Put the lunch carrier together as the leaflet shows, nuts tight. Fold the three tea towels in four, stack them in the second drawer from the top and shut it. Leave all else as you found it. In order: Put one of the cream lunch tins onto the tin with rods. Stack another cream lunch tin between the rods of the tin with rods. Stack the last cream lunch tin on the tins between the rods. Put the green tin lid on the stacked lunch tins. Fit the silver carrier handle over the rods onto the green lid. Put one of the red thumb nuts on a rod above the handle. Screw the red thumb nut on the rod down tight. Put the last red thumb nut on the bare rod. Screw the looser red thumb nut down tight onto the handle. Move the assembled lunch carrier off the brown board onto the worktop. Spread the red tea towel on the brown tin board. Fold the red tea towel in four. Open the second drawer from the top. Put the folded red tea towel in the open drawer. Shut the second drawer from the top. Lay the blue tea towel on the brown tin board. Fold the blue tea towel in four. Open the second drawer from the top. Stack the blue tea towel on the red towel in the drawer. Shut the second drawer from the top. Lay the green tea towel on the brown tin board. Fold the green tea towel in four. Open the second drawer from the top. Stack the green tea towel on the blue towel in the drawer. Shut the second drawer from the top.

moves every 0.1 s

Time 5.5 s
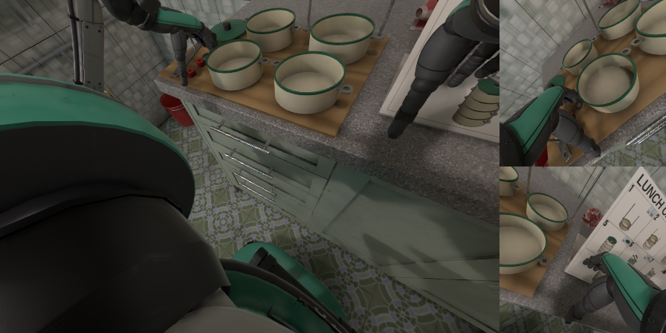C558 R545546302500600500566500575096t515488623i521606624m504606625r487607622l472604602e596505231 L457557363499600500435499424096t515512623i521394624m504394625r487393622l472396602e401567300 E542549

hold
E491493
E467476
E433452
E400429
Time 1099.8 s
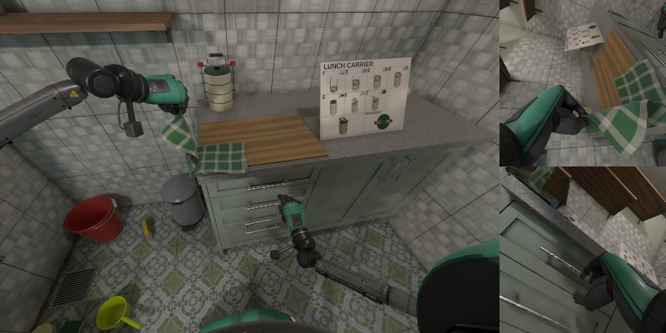C545 R529648354481553583488415552016t515525624i515569625m506544574r490540566l479539559e590593255 L446563376484578561411516457000t513461625i517448626m507455562r490457556l478458551e388543268 E488542

L526509505498500511500
L525511505498500511500
L525513505498500511500
L525514505498500511500e521495518
L524514505498500511500e523494518
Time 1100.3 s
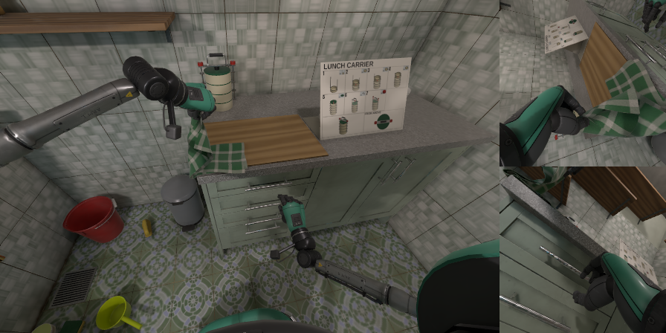C545 R529648354481553583488415552016t515525624i515569625m506544574r490540566l479539559e590593255 L459569379469576557410496457000t513460625i517448626m507455562r490457556l478458551e399541279 E488542

L524514505498500511500e525497517
L524515504498500511500e526497516
L523517504498500511500
L521517504498500510500
L520519504499500509500t504479492
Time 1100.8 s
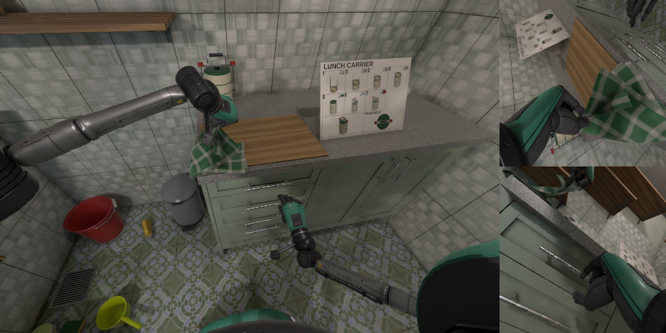C545 R529648354481553583488415552016t515525624i515569625m506544574r490540566l479539559e590593255 L471578382454570554413476457000t513460625i517448626m507455562r490457556l478458551e413540288 E488542

L519520504499500508500
L518522503498500507500
L517522503498500507500
L516522503499501508500
L515520503499501508500
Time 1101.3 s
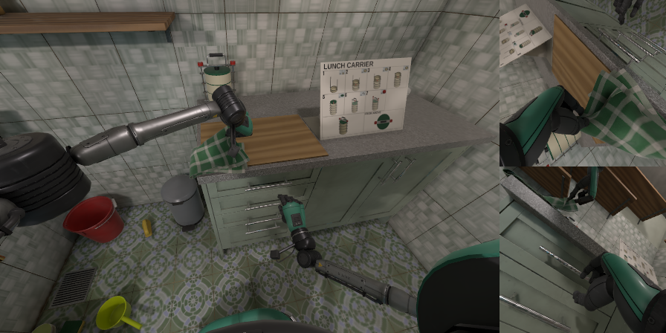C545 R529648354481553583488415552016t515525624i515569625m506544574r490540566l479539559e590593255 L480589384444565552418462458000t513460625i517448626m507455562r490457556l478458551e428543292 E488542

L513517502499500506500
L509511501499500504500
L505507501500500503500
L502503500
L501501500
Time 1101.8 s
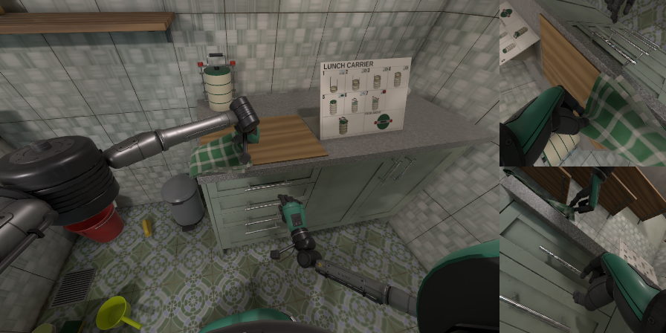C545 R529648354481553583488415552016t515525624i515569625m506544574r490540566l479539559e590593255 L484595384439561551421455458000t513460625i516448626m507455562r490457556l478458551e436544293 E488542

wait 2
L500500500
L500502500
L501505501500500499500
L502507502
L502508503
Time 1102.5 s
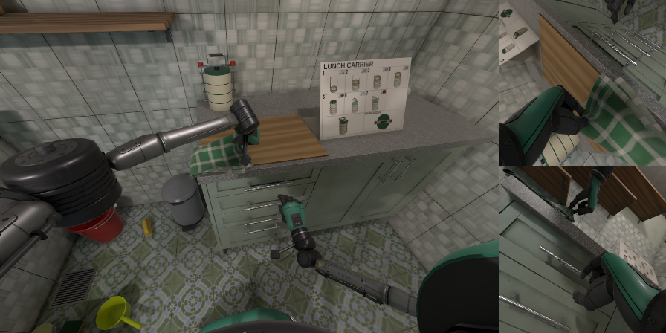C545 R529648354481553583488415552016t515525624i515569625m506544574r490540566l479539559e590593255 L484597385440561551420456459000t513460625i516448626m507455562r490457556l478458551e437545293 E488542

L502509503500500499500
L503510503
L502511503500500499500
L502511503
L502510502501500499500
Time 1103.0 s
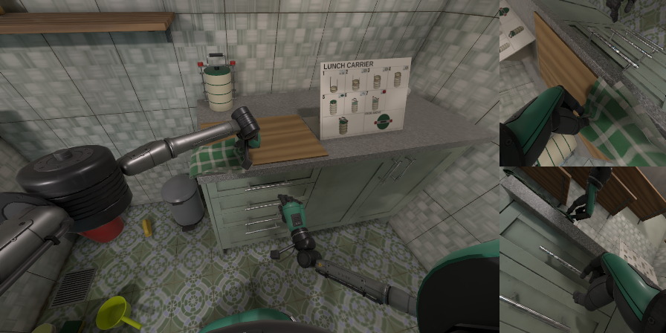C545 R529648354481553583488415552016t515525624i515569625m506544574r490540566l479539559e590593255 L485603387440562551420457459000t513460625i516448626m507455562r490457556l478458551e440548293 E488542

L502509502
L501508502500500499500
L501505502
L501502501
hold
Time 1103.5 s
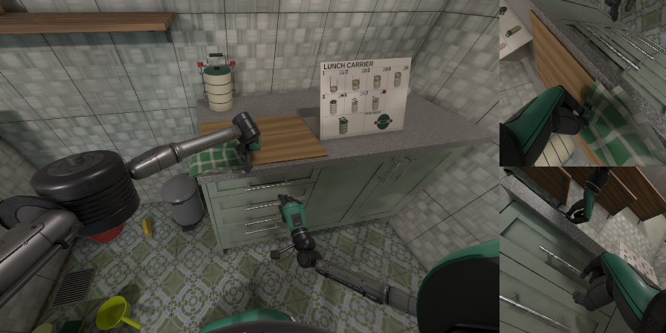C545 R529648354481553583488415552016t515525624i515569625m506544574r490540566l479539559e590593255 L486606388441562551419458458000t513460625i516448626m507455562r490457556l478458551e442550292 E488542

L500500500
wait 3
Lt504486494i503514494m500501503r500501502l500501501
Lt502498498i500501498m500502507r500502505l501501503
Lt502507500i498491500m500500508r500504507l501502507
Lt502508500i497490499m500500509r500502508l500501505
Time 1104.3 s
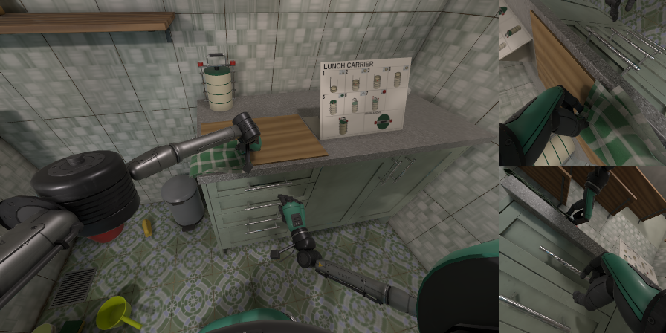C545 R529648354481553583488415552016t515525624i515569625m506544574r490540566l479539559e590593255 L486606388441562551419458458000t513461624i517446625m507456568r490459560l479460554e442550292 E488542

Lt502508501i498491500m500500503r500501505l500501503
Lt500504500i499496500m500500502r500499503l500500502
Lt500501500m500500502r500500502
Lt500502500i500498500m500500502r500500501l500500502
Lt500503500i500497500
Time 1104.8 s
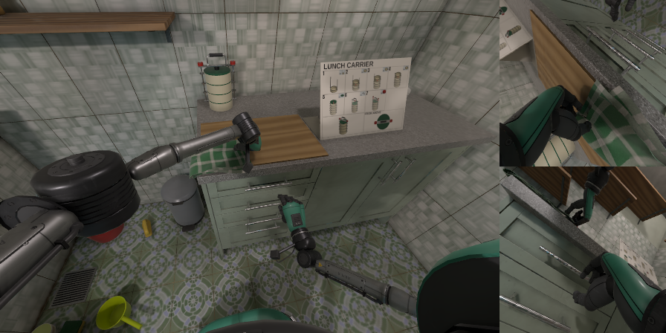C545 R529648354481553583488415552016t515525624i515569625m506544574r490540566l479539559e590593255 L486606388441562551419458458007t515468624i515438625m507456574r490460566l478460558e442550292 E488542

hold
Lt500502500
Lt500502500i500498500l501500501
L502499499
L503498499t500502500i500498500
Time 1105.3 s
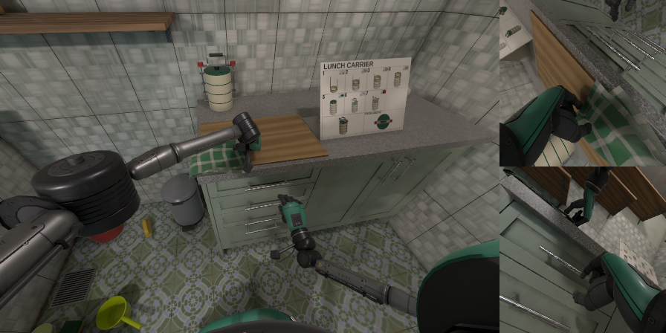C545 R529648354481553583488415552016t515525624i515569625m506544574r490540566l479539559e590593255 L486606388441562551419458458012t515472624i515434625m507456574r490460566l479461560e442550292 E488542

L506497499
L509496498t500502500i499498500
L512494498
L513493498t500502500
L511490497501500498500i500499500
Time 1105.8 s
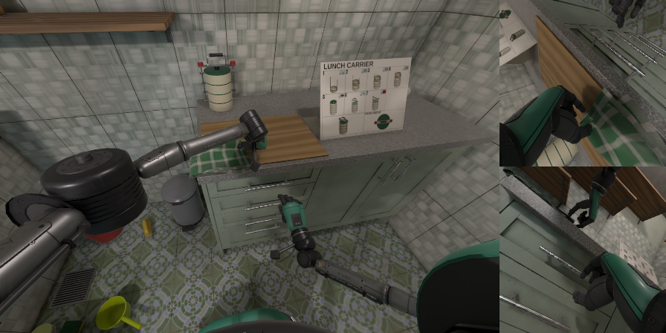C545 R529648354481553583488415552016t515525624i515569625m506544574r490540566l479539559e590593255 L491604387441562551419458458015t515474624i515432625m507456574r490460566l479461560e446548292 E488542

L506486496501500495500i500499500
L501480496502500491500
L498475495502500488500t500501500i500499500e471493501
L496473495502500488500e470492499
L494472494502500488500t500501500i500499500
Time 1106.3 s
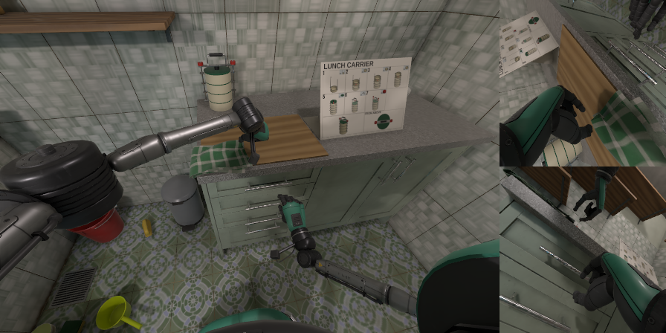C545 R529648354481553583488415552016t515525624i515569625m506544574r490540566l479539559e590593255 L493593385452569554414473457017t515475624i515431625m507456574r490460566l479461560e435545293 E488542

L490474493503500488500i500499500
L486478492503500488500t500501500i500499500
L484485492502500487500i500499500
L483491493502500486500t501502500i500499500
L483495495503500486500i500499500
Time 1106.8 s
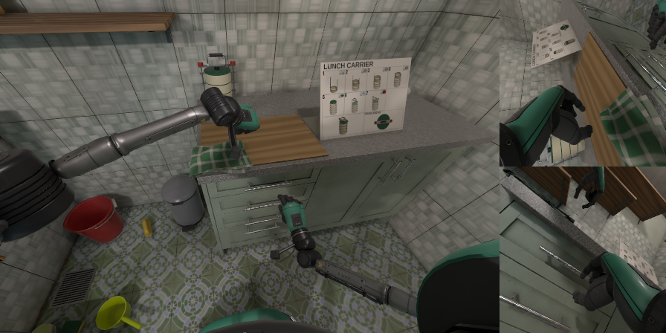C545 R529648354481553583488415552016t515525624i515569625m506544574r490540566l479539559e590593255 L487583381470576558410497457019t515477624i515430625m507456574r490460566l479461560e417547288 E488542

L483497495503500486500i500499500e474522482
L479498493503500486500t500501500i500499500e475528478
L474499492503500485500i500499500e474528475
L472499492503500485500i500499500e475525473
L472500491503500486500t500501500i500499500e479523472
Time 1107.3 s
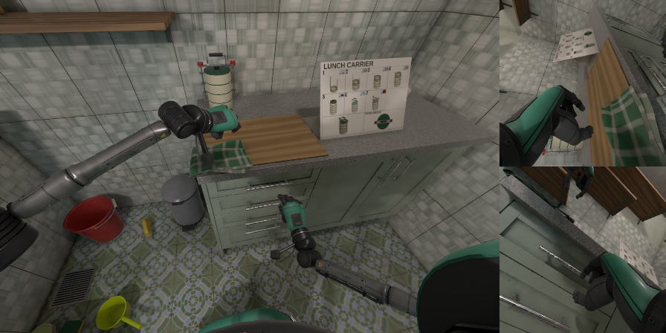C545 R529647354481553583488415552016t515525624i515569625m506544574r490540566l479539559e590593255 L476583377491577563413524457021t515478624i515428625m507456574r490460566l479461560e403560276 E488542

L473500491503500486500e481521471
L473500492503500486500t500501500i500499500e483518472
L473501492503500486500t500501500
L474500491503500486500t500501500i500499500
L476501492503500485500t500501500
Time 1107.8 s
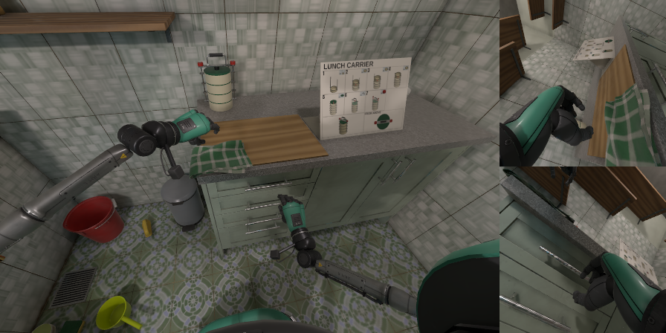C545 R529648354481553583488415552016t515525624i515569625m506544574r490540566l479539559e590593255 L462583372510573567422548460023t515479624i515427625m507456574r490460566l479461560e393568261 E488542

L479502493502500485500t500502500i500499500
L481503495502500486500t500501500
L481504495503500486500t500502500i500499500
L479505495503500486500t500501500i500499500
L476507495503500488500i500499500
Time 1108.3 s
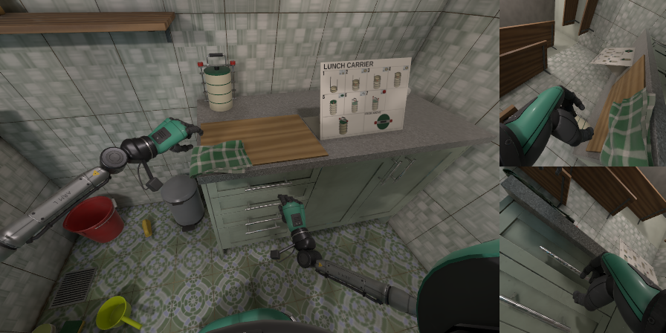C545 R529648354481553583488415552016t515525624i515569625m506544574r490540566l479539559e590593255 L451584369528565571438569462025t515481624i515426625m507456574r490460566l479461560e389573250 E488542

L475510495503500489500t500501500i500499500
L475513495503500489500i500499500
L477516496503500489500t500501500i500499500
L478518497503500489500t500502500i500498500
L478519498503500488500
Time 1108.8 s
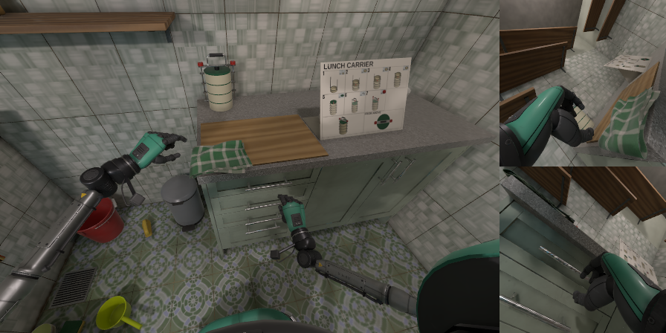C545 R529648354481553583488415552016t515525624i515569625m506544574r490540566l479539559e590593255 L439592367541554574453582466027t515482624i515424625m507456574r490460566l479461560e400588242 E488542

L479520498503500488500t500502500
L483521499503500488500i500499500
L487522501502500488500t500501500i500499500
L493524503502500491500
L499526505501500495500t500501500i500499500
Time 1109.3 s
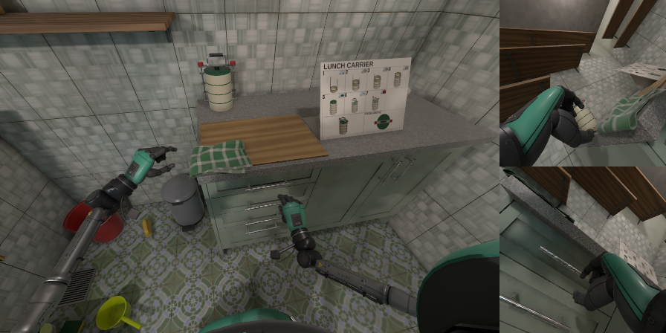C545 R529648354481553583488415552016t515525624i515569625m506544574r490540566l479539559e590593255 L431603366551540576472591471030t515484624i515423625m507456574r490460566l479461560e411594244 E488542

L503527507501500496500i500499500
L505525508501500496500t501502500i500499500
L506523507500499496500i500499500
L505519506500499497500t500501500
L504514504
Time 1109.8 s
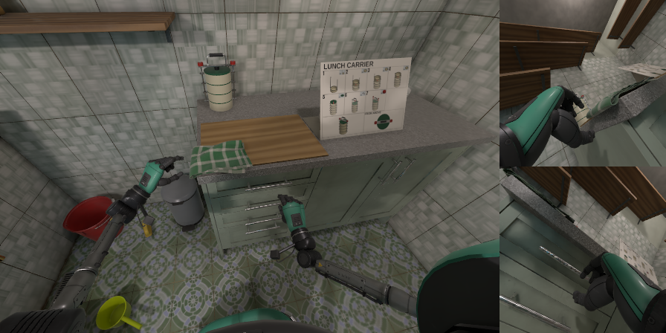C545 R529648354481553583488415552016t515525624i515569625m506544574r490540566l479539559e590593255 L433616370554535577479594472032t515486624i515421625m507456574r490460566l479461560e419593253 E488542

L502508503500500499500
L501503501
L500501500
hold
hold
L502499501
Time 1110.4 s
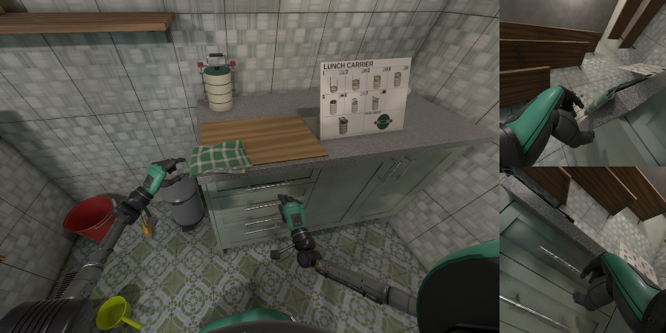C545 R529648354481553583488415552016t515525624i515569625m506544574r490540566l479539559e590593255 L434618370554534577480594472032t515486624i515421625m507456574r490460566l479461560e420592256 E488542

L504499502
L507497503
L511496505t500499500i500501500
L515496506
L516496507
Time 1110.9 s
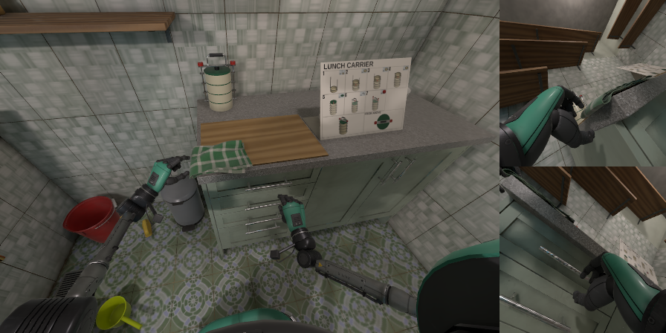C545 R529648354481553583488415552016t515525624i515569625m506544574r490540566l479539559e590593255 L439617372554534577480594472031t515485624i515422625m507456574r490460566l479461560e422592256 E488542

L516495507t500495500i500505500m500500499r500500499l500500499
L516494507t500498500i500502500m499500500r499500500l500501500
L512493505t500496500i500504500r500500499
L506491502t501491499i501508499m500500497r500499498l500500498
L502491500t500499500i500502500m500501500r500500501l500499500
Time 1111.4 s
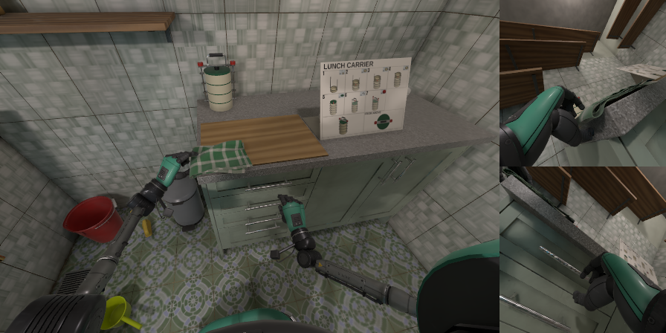C545 R529648354481553583488415552016t515525624i515569625m506544574r490540566l479539559e590593255 L445614375554534577480594472024t515481624i515427625m506456574r490460565l479461559e424593257 E488542

L501490499t501495499i500505499m500500499r500500499l500500499
L501490499t501501500i499498500m500500502r500500501l500500501
L501490500t501498500i499500500
L503491501t501498500i500502500m500500501
L504493501t502491499i501508499m500500498r500500498l501500498
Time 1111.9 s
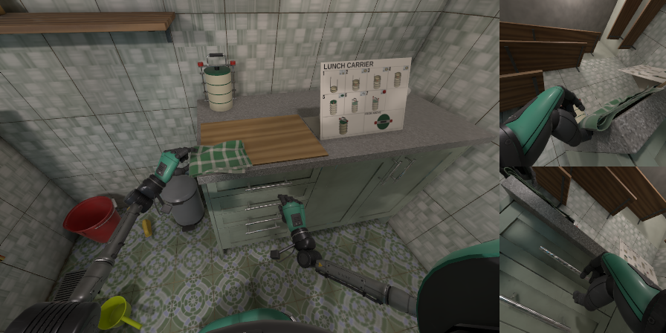C545 R529648354481553583488415552016t515525624i515569625m506544574r490540566l479539559e590593255 L446609376554535577480594472023t513481624i515429625m506457574r490460565l478461559e423594255 E488542

L505495502t503485497i502514497m500500497r500500497
L506496503t503484497i501512497m500500497l501500497
L506497503t502488498i501510498m500500497r500500497l501500497
L504498502t499507503i498490503m500500502r500500502l500500502
L502499501t499510503r500500502
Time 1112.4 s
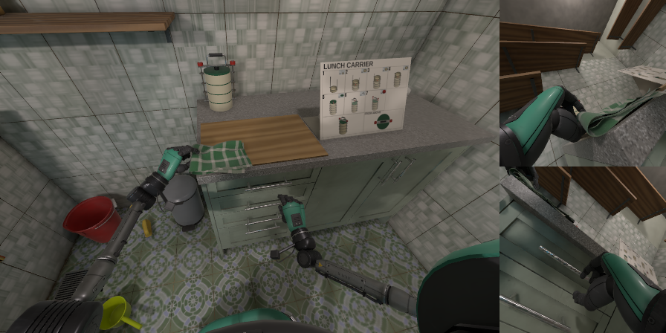C545 R529648354481553583488415552016t515525624i515569625m506544574r490540566l479539559e590593255 L448607377554534577480594472001t516466622i517442623m506457570r490460562l479461556e423594255 E488542

L501499500m500501503r500499503
L501499500m500500502r500500502l500500502
Li500499500
hold
hold
L500501500t500497500i500503500
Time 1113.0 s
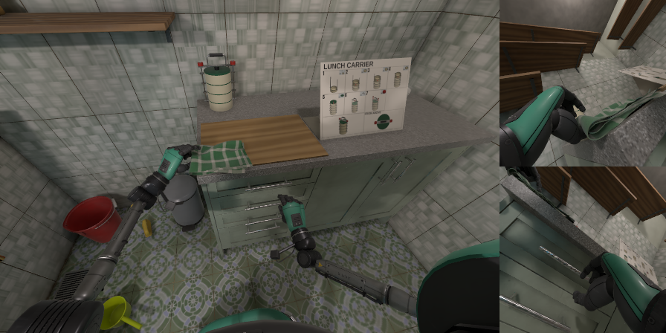C545 R529648354481553583488415552016t515525624i515569625m506544574r490540566l479539559e590593255 L449607377554534577480594472017t515476624i515431626m506457574r490460566l479461560e424594255 E488542

Lt501495499i501505499l500500499
L500501499t500497500i500503500l501500500
Lt500498500i500503500l501500500
L499501499t500494499i500507499m500500499r500500499l500500499
L499501500t500497500i500504500m500500501r499500500l499500500
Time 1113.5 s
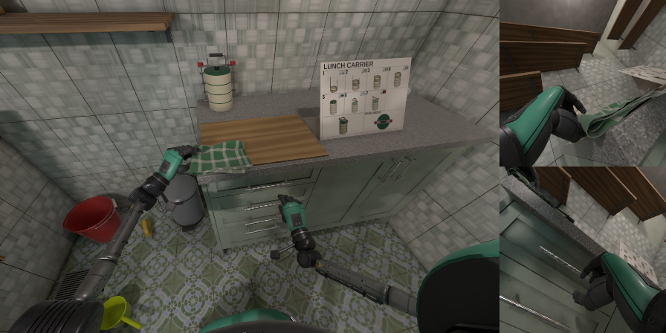C545 R529648354481553583488415552016t515525624i515569625m506544574r490540566l479539559e590593255 L449608377554534577480594472007t515469624i516438625m506457573r490460566l479461559e424594255 E488542

L499501500t500496500i500504500
L500501500t500502500i500499500m500500501r500500501l500500501
Lt501495499i501506499m500500499r500500499l501500499
Lt500499500i500502500m500499500r501500500l501500500
Lt500497501i500503501
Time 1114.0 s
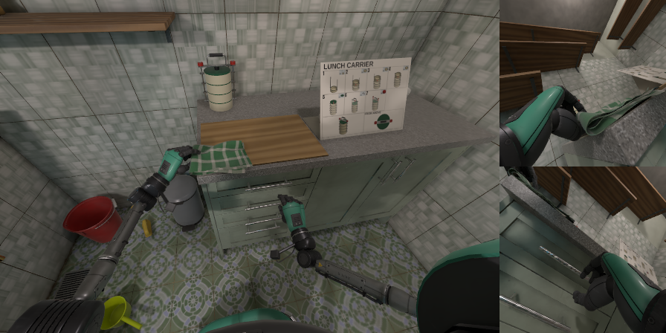C545 R529648354481553583488415552016t515525624i515569625m506544574r490540566l479539559e590593255 L449608377554534577480594472002t515466624i516442625m506456574r490460565l479461559e424594255 E488542

Lt500498501i500503501r500500501
Lt500497500i501504500
Lt500495500i501506500
Lt500495500i501506499
Li500506499
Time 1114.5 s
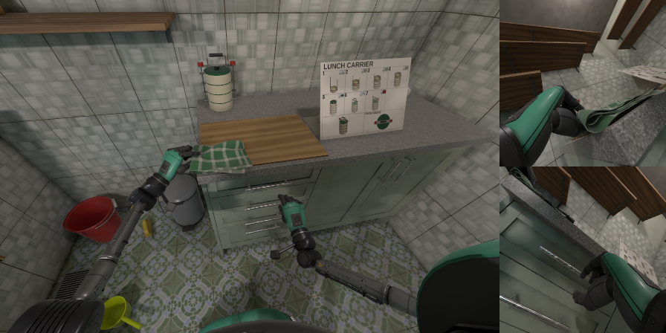C545 R529648354481553583488415552016t515525624i515569625m506544574r490540566l479539559e590593255 L449608377554534577480594472000t515463625i517446626m506456575r490460566l479461560e424594255 E488542

Lt500494500i501507498
Lt500493499
Li501504499
Lt500489496i501511496m500501499r500500499l500500499
Lt501482493i503518493m500500497r500500497l500500497
Lt502478491i504523490l501500497
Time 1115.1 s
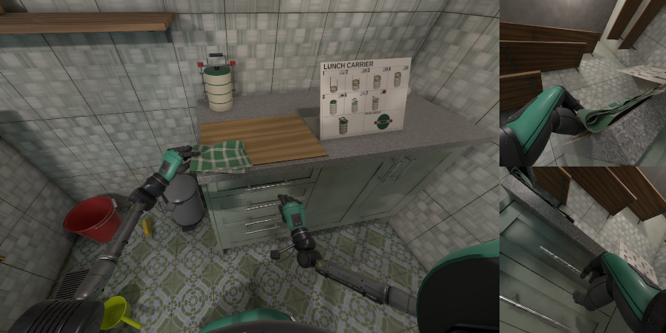C545 R529648354481553583488415552016t515525624i515569625m506544574r490540566l479539559e590593255 L449608377554534577480594472000t516462625i519447626m506456573r490460564l479461558e424594255 E488542

Lm500500497r500500497
Lm500500497r500500497l501499498
Lm500500497l500500498
Lm500500497r500500497l500500498
Lm500500497r500500497l500500498
Lm500500497l500499498
Lm500500497r500499497l500499498
Lm500500497l500499498
Lm500500497
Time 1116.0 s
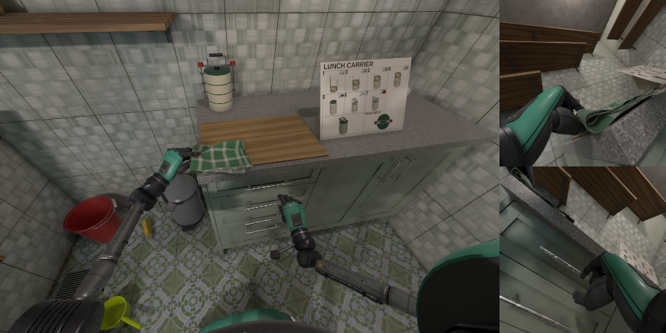C545 R529648354481553583488415552016t515525624i515569625m506544574r490540566l479539559e590593255 L449608377554534577480594472000t515461625i517447626m506456565r490459557l478459552e424594255 E488542

Lm500499498r500499499l500499499
Ll500499499
Lr499499499
Lr499499499
Lr499498499
R500501500 L500499499
R500504500e501502503 Le501506498
R500508499e503506505 L500499500e499511497
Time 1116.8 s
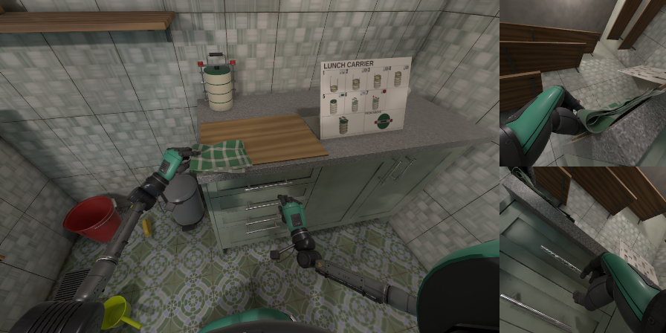C545 R529648354481553583488415552016t515525624i515569625m506544574r490540566l479539559e590592256 L449607376554534577480594472000t515461625i517447626m506455563r490457556l478458551e424593255 E488542

R501512500e503511504 L500499500e496516496
R500515500e503514503 Le493519495
R500517500e503516503 Le492521496
R500518500e503518503 Le491522496
R500518500e503519503 Le491522497
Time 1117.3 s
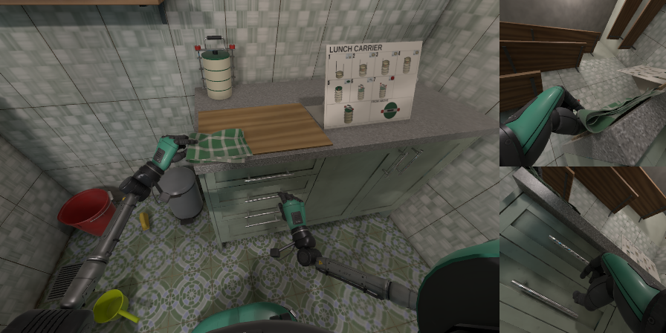C547 R530647351481553582488415552016t515525624i515569625m506544574r490540566l479539559e592590254 L449597373554535577480594472000t515461625i517447626m506455563r490457556l478458551e421593249 E488542

R500518500e503519503 Le491522498
R500517500e503518503 L500499499e491520498
R500515500e502516503 Le491517499
R500512501e502513503 L500499500e493514500
R500509501e501510503 L500500500e495510501
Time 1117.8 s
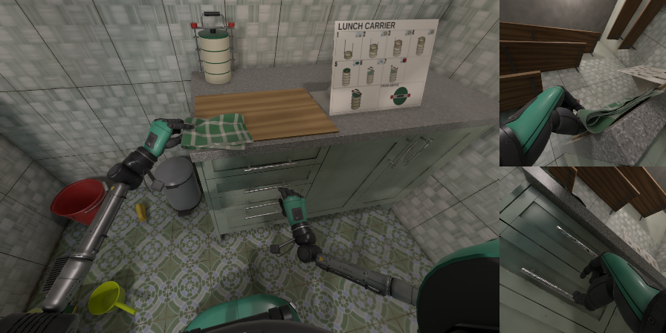C549 R530646347481553583488415552016t515525624i515569625m506544574r490540566l479539559e594589252 L450587370554534577480594472000t515461625i517447626m506455563r490457556l478458551e417593245 E488542

R500505500e501506502 Le497506500
hold
L501500499
hold
hold
hold
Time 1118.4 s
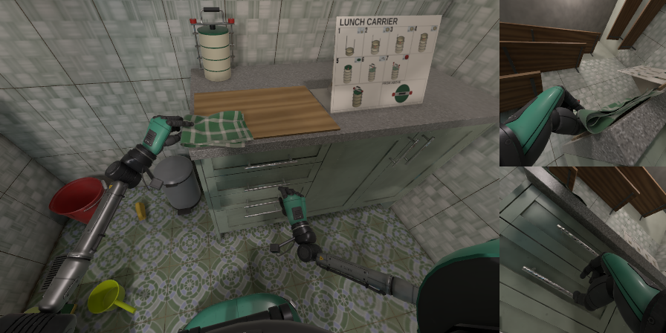C549 R530645347481553583488415552016t515525624i515569625m506544574r490540566l479539559e594589252 L450586369554534577480594472000t515461625i517447626m506455563r490457556l478458551e417594244 E488542

Ri500501500
Rt500495501i500507501m500500504r500499502
Rt500484502i500515502m499504522r500498515l501498506
Rt500472501i503529500m497526544r498511540l500503529
Rt500469498i503529498m496549545r495547553l497528547
Rt500477496i505521497m499558528r497568539l493557539
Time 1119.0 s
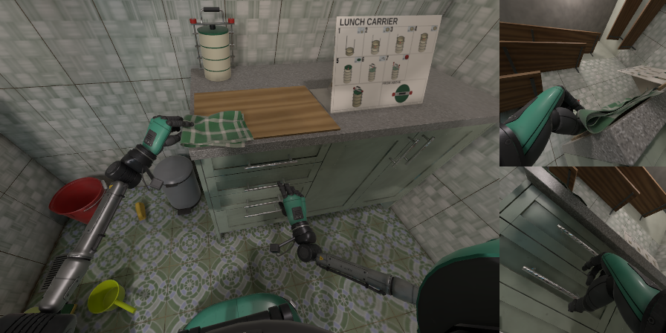C549 R530645347481553583488415552066t515499626i517596626m503565617r488550606l479540588e594589252 L450586369554534577480594472000t515461625i517447626m506455563r490457556l478458551e417594244 E488542

Rt500489497m501535509r499551517l493562515
Rm501519500r502523500l496541497
Rm500507500r501509498l499515495
Rl500505497
hold
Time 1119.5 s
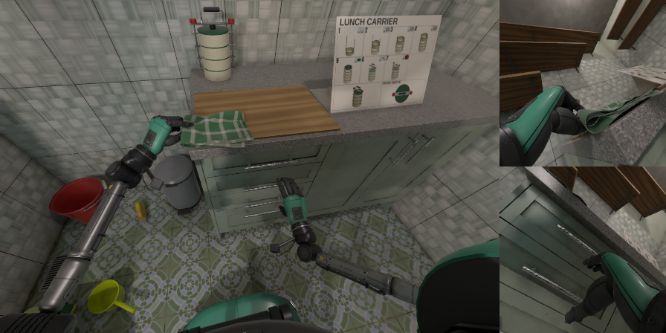C549 R530645347481553583488415552096t515488623i521605624m504606625r487605622l472601604e594589252 L450586369554534577480594472000t515461625i517447626m506455563r490457556l478458551e417594244 E488542

hold
hold
hold
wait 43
R500500501t500505502i500497501m500497500r500496500l500498501
R499501502t500507502i500495501m500495500r500494500l500496502
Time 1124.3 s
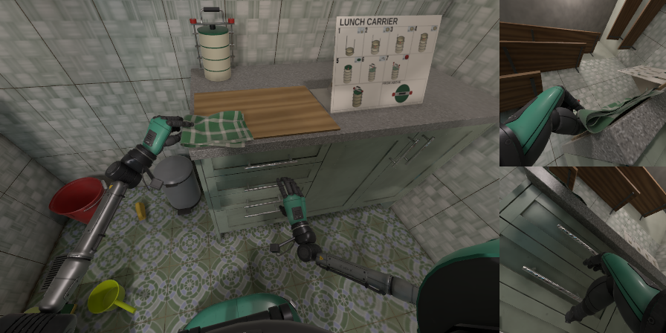C549 R530645347481553583488415552096t515490624i521604625m504605626r487604621l473601604e594589252 L450586369554534577480594472000t515461625i517447626m506455563r490457556l478458551e417594244 E488542

R498503504t500507501
R497504505t500506500i500495500m500496500r500494500l500497501
R497505507t500504500i501495500m500496500r500494500l499499501
R496505508t500504500i501495500m500493500r500494500l499498501
R496506508500501500500t500505500i500495500m500495500r500494500l499499501
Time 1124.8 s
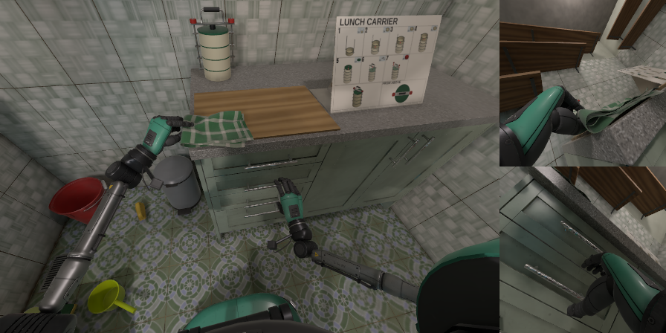C549 R529648350481553583488415552082t515499625i521595625m504596625r487595621l472595607e591591254 L450586369554534577480594472000t515461625i517447626m506455563r490457556l478458551e417594244 E488542

R496506508i500495500m500494500r500494500l500496501
R496506507t500504500i500495500m500495500r500494500l500496502
R496506508t500504500i500495500m500493500r500494500l500495501
R496506508t500505500i500495500r500494500l500497500
R496506508t500507500i500493500m500493500r500495500l500496500
